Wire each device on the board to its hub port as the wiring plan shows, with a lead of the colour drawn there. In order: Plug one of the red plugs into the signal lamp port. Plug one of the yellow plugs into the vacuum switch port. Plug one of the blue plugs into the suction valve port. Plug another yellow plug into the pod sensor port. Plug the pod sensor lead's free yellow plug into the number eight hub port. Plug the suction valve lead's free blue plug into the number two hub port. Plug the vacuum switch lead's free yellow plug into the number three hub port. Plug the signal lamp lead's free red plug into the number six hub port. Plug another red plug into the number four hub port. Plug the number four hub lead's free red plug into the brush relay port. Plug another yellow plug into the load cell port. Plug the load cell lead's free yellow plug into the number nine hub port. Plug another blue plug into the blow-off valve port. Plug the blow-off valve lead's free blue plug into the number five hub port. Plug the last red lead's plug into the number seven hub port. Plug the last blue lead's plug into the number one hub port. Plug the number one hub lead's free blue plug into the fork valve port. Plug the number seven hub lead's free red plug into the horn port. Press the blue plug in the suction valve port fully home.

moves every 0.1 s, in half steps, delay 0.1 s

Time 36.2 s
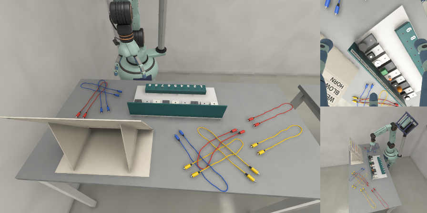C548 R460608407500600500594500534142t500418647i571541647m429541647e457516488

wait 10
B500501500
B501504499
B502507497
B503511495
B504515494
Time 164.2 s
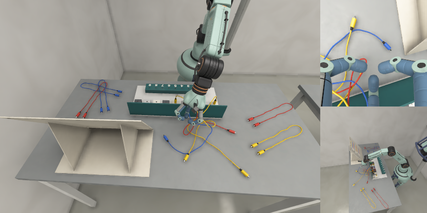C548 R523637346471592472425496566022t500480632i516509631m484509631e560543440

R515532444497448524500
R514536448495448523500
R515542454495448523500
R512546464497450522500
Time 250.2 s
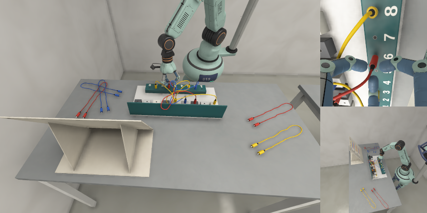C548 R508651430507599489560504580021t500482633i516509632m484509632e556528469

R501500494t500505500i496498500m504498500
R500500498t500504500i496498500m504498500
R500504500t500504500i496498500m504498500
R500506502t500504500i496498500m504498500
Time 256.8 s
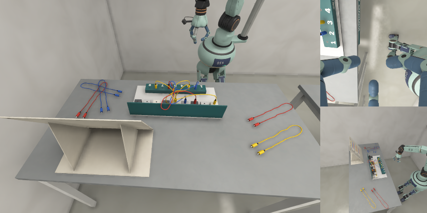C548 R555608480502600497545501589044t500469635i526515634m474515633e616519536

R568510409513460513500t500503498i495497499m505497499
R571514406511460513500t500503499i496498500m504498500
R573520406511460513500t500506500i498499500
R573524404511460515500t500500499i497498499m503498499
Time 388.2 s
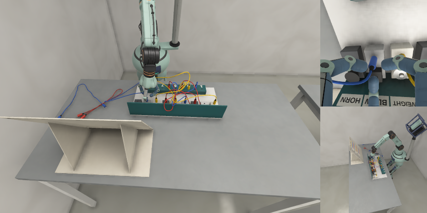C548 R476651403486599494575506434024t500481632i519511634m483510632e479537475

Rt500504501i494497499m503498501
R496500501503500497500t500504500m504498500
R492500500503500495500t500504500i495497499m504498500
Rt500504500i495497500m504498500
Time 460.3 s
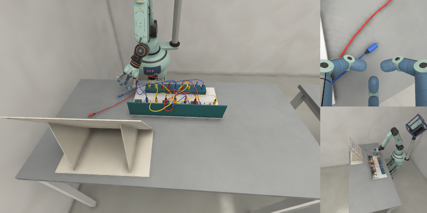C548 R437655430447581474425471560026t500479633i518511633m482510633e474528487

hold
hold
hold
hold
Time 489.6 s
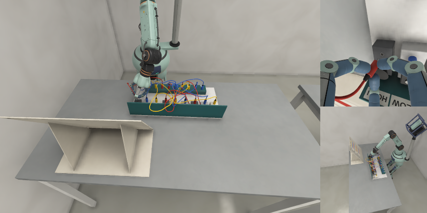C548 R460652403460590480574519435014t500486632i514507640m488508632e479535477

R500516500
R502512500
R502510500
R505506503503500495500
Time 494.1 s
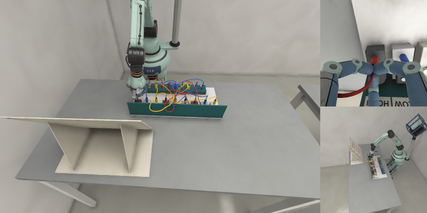C548 R461652404489599495575506434002t500490632i507504633m492505633e473538474

R500518500t500506497i492496494m508495495
R500518502t500506497m509494495
Rt500507497i491495494m509494494
Ri490494493m510493494
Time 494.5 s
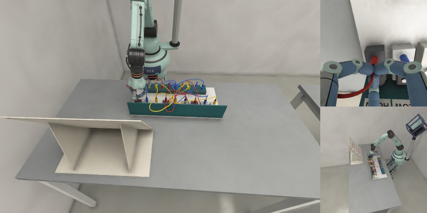C548 R461653403488599495575505434002t500491632i507504633m492505632e473538474

Rt500508496i489494492m511493493
hold
Rt500509495i488493491m512492491
R500522502
R500526502t500510494i487493489m514492490
hold
R500526502
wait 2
R500512500t500507497i489494493m511493493
R500498500t500494506i503502504m497501504
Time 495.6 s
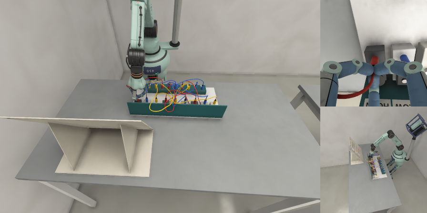C548 R461653403488599495575505434002t500491631i507504632m492506632e473538474

R502488500t500477511i521512510m479511510
R502478500t500471510i528517510m472515510
R502460500t500476505i525514507m476514507
R503442503i518510502m487507502
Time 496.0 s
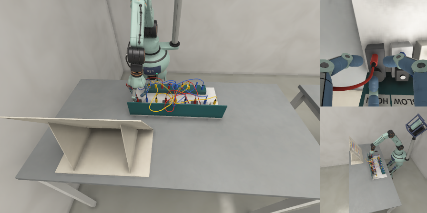C548 R461650403489599496575506434048t500467642i527516642m472516642e473537475

R505430503i511506501m495503501
R506430501t500499500i502502500m499501500
R504452501t500498501i498499500
Ri496498500
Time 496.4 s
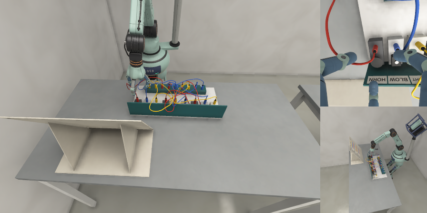C548 R462635404489599495575506434068t500460643i539523644m464521643e474532482

hold
hold
hold
hold
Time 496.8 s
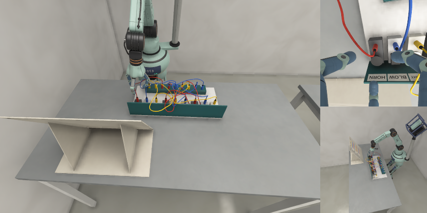C548 R462634404489599496575506434067t500458644i536521644m464521643e474531483

hold
R506482510500492502500
R515462526498482501500
R526450547497472503500
R534452565497464503500
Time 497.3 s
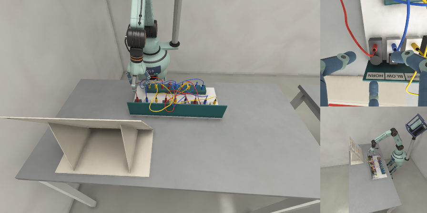C548 R464630406488599494579506440067t500458644i536521644m464521643e474528487

R543454580497460503500
R547456591497458505500
R551460598497458505500
R551466598497458503500
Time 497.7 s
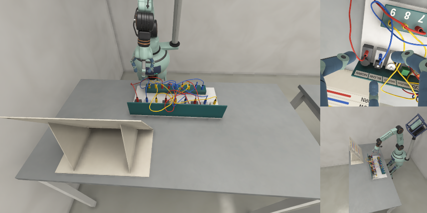C548 R472620423487598487593507465067t500458644i536521644m464521643e477519508

R552474596497456503500
R552482596497458505500
R547490591497460503500
R543500582499462504500
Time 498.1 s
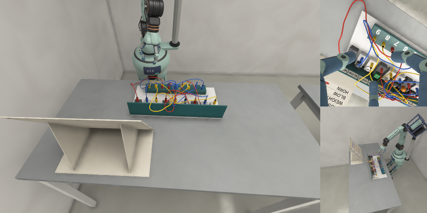C548 R485614446489597478599511499067t500458644i536521644m464521643e472515537

R532514559500472502500
R522524538500482500500
R512518519
hold
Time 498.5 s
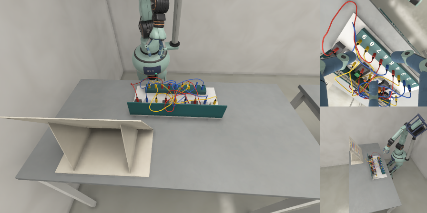C548 R490617457491596475598513517067t500458644i536521644m464521643e468516544

hold
hold
R512486493497498503500
R527472482494494507500
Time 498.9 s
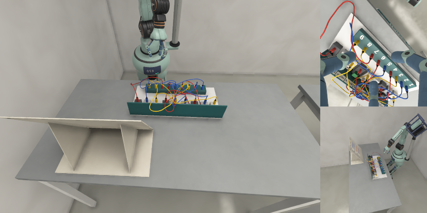C548 R491618458492597476598513517067t500458644i536521644m464521643e467516544

R546474468490490506500
R564486455487488505500
R576498446485486505500
R581506441485486505500
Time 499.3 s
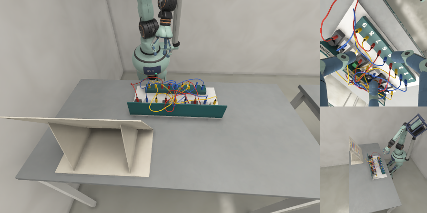C548 R500613451489594468596519522067t500458644i536521644m464521643e467515537

R584514439485484503500
R581520443485484501500
R574526447486482499500
R562532455486484497500
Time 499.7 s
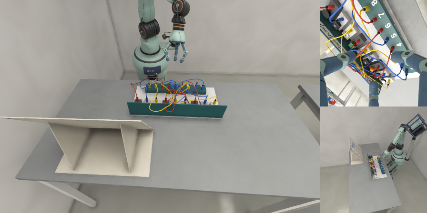C548 R518615438490590458592524530067t500458644i536521644m464521643e475516522

R544536469491488496500
R527534482495492497500
R510522492
hold
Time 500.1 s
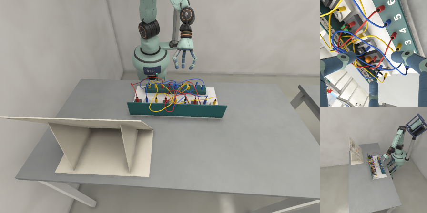C548 R528622431495587451589525537067t500458644i536521644m464521643e482518513

hold
hold
R501498486502502500500t500503497i495497493m505497493
R505500470504504501500t500509493i490494489m510494489
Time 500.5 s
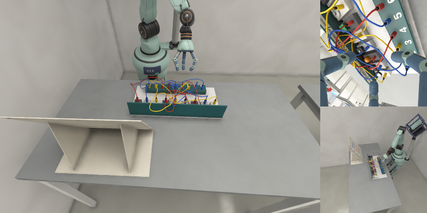C548 R528623430496587451589525537066t500458644i536521644m465521643e483518512

R508508459510508502500t500512489i490494490m510494491
R509516453516510504500t500510492i491495495m509494496
R509528453522512503500i492496499m508495499
R506542458527512500500t500503499i495497499m505497499
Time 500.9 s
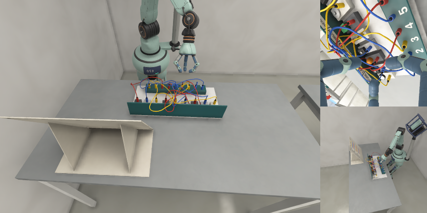C548 R529625423492590458591524534041t500471634i525514633m476514633e488521505

R503552462530512495500t500503500i497498500
R501554467529508490500t500505500
R501556469525506489500t500502498i494496497m506497497
R499554471519504488500t500503500i499500500m501500501
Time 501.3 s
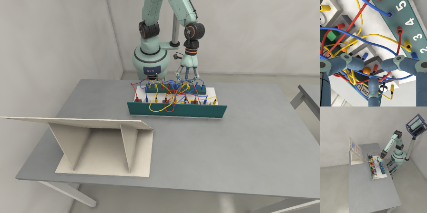C548 R531635415492597479594514531031t500475633i520511633m480511632e495529490

R498550465510502492500t500503498i496498497m504498498
R495542458t500501501i502501501m498501501
R496528454
R496516454
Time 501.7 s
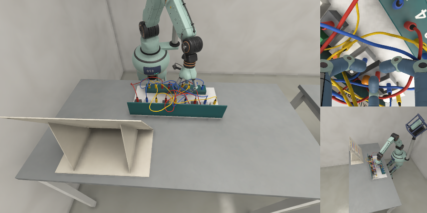C548 R530646408497599488595506530024t500478632i516510631m484510631e497537479

R496506462i502501501m498501501
R496502472
R498500483
hold
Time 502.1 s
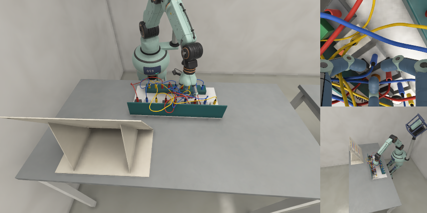C548 R530648400497599488595506530028t500478633i519511632m482511632e498542474

Rm498500501
hold
R500502498
R502510499
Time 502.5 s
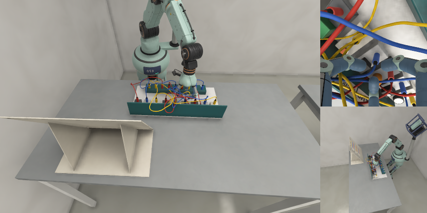C548 R530648399497599488595506530028t500478633i519511633m481511633e498542474

R505518497
R502522499
R500518500
hold
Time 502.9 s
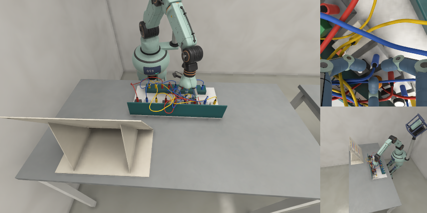C548 R530651399497599487595507530028t500478633i519511633m481511633e499544473

R500504500
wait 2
Rt500505500i496498500m504498500
hold
Rt500505500i496497500m505498500
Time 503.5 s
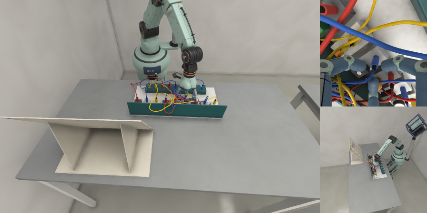C548 R530652399497599487595507530027t500479633i519511633m481511633e499544472

Rt500504500i496497500m504497500
Rt500504500i496497500m504497500
Rt500504500i495498500m504497500
Rt500504500i495498500m504497500
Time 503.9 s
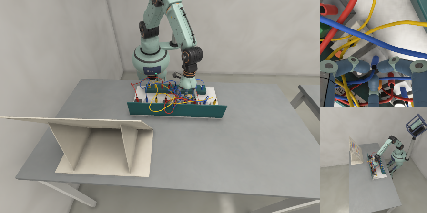C548 R530652399497599487595507530013t500486633i513507633m488507633e499544472

Rt500504500i495498500m504497500
R500502500t500505500i495497500m504497500
R500504500t500505500i495497500m505497500
R500506502t500505500i498498500m501500500
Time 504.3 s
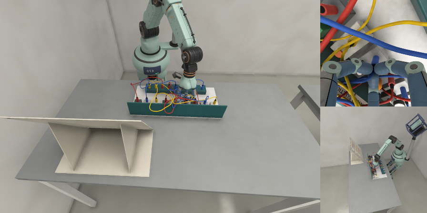C548 R530652399497599487595507530003t500490633i508505633m492505633e499544472

R500510502t500503498i496498497m504498497
R500514500t500505496i493496495m506496495
R500516500t500504497
R500516500t500505497i493495495m507496495
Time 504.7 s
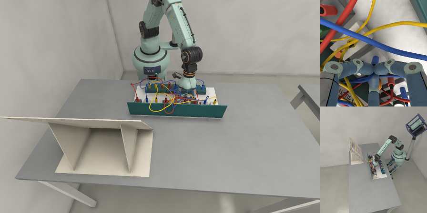C548 R530652399497599487595506530002t500491633i507505633m492505633e499544472

Ri492495495m508495495
Rt500506497m509495495
R498514500502500500500i491494494m509495494
Rt500507496i490494493m510494494
hold
R498518500t500508495i488493492m511493492
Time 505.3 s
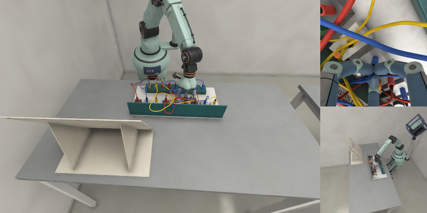C548 R530653399498599487595506530002t500491632i507505633m492505632e499544472

R498522500
R498524500t500509495i487492491m513493491
hold
Rt500510494i486492490m514492490
hold
R498522500
R498512500t500504499i493496497m507496497
R500498500t500485509i511506507m490506507
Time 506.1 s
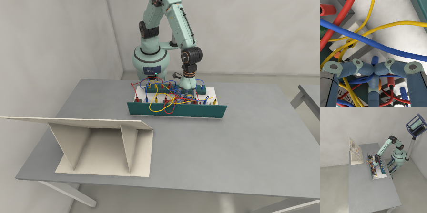C548 R530653399498599487595506530002t500491632i507505633m492505632e499544472

R500490500t500473510i526515510m475514510
R500482502t500471509i529516510m471517510
R500468508t500476503i520511505m473515506
R500458516t500483499m481511502
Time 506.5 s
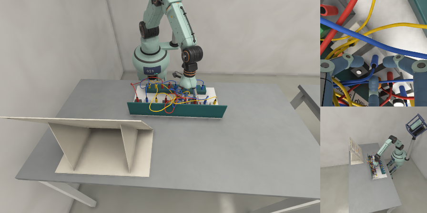C548 R530651399497599488595506530046t500469642i527516642m474516642e499543473

R501450529t500490497m486507500
R503446542t500497496i501501500
R503438550498500501500t500501497m496501500
R502428554496502501500t500503499m506496500
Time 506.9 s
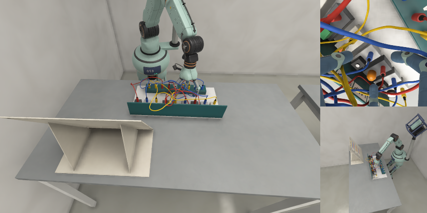C548 R531641405498599487595506530077t500454640i536520644m455526644e497536480

R495424558491506502500t500503501m509495500
R489424563487506505500t500503503m509495500
R485428575484508507500t500502504
R480442579485508505500
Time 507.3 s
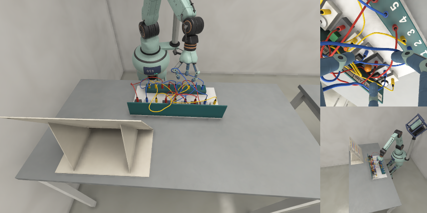C548 R530625418495598480596510526070t500458640i536521644m461522644e491525496

R476458585485508505500
R474474584487508505500
R476486577488506506500
R480494561491504504500
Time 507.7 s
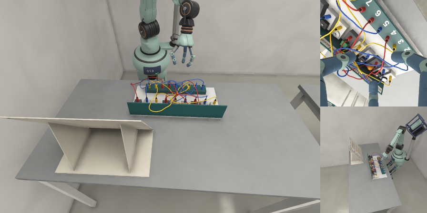C548 R524615435491594468597516519067t500459643i536521644m464521644e481517515

R488498536
hold
R500502500
hold
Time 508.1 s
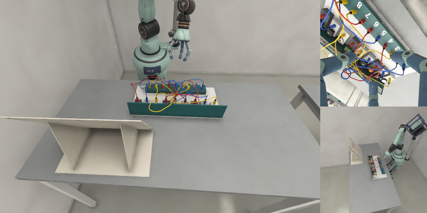C548 R521614444489593464597518517067t500459643i536521644m464521644e476516521

R500500500500502500500
hold
R500500500500500500500
hold
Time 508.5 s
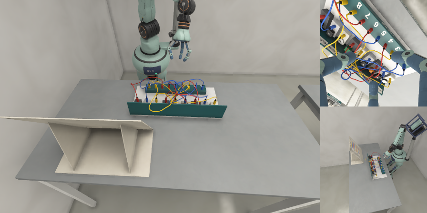C548 R521614444488593464597519516067t500459643i536521644m464521644e476516521

hold
hold
hold
hold
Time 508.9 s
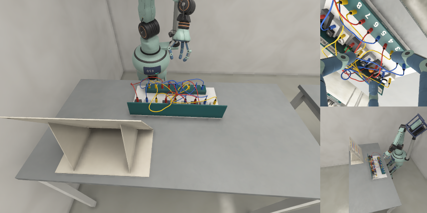C548 R521614444488593464597519516067t500459643i536521644m464521644e476516521

hold
hold
hold
hold
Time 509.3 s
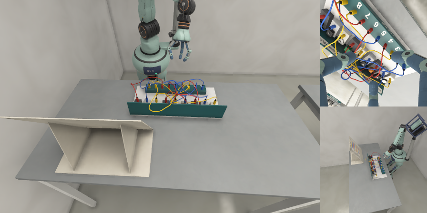C548 R521614444488593464597519516067t500459643i536521644m464521644e476516521

done
